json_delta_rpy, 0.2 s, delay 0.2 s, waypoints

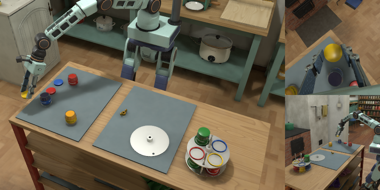R 743 -361 924, 45 -21 -87, -42 -91 0, 53. Base. Camera 1587 621 1999, -68 -28 -68, -40 91 3

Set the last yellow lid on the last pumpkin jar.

{"arm": {"position": {"x": 0.7, "y": 0.5, "z": -1.3}, "rotation": {"roll": -0.2, "pitch": -0.2, "yaw": 0.5}, "grip": 0.29}, "base": {"forward": 0.0, "left": 4.7, "turn_left": 0.0}}
